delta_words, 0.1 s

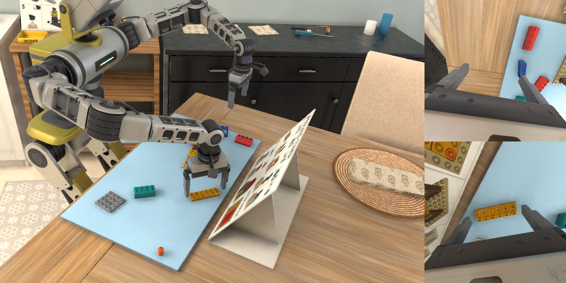R 44 797 870, 0 100 0, -93 0 -37, 110. L 156 706 1289, 0 100 0, -48 0 -88, 110. Base. Camera 835, 5 58 81, 100 -8 0

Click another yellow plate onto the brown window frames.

R down 13 L right 0 B500500500
